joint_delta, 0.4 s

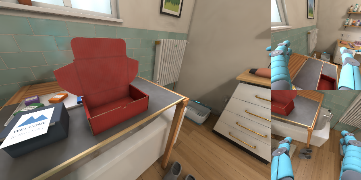R joints 21 61 19 97 94 -75 38, 509 -404 244, 58 55 -60, 78 -58 23, 126, tips 0 -75 146, 12 74 147, -12 74 147. L joints 44 63 13 124 -110 55 -72, 521 243 516, 84 -54 -6, -54 -84 2, 126, tips 0 75 145, 12 -74 147, -12 -74 147. Torso joints 471. Base. Head 4 27. Camera 199 6 280, 89 6 -46, 7 -100 0

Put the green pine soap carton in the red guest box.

R509505498471552423558500t500500500i500500500m500500500 L499500500500500500500500 B500500500
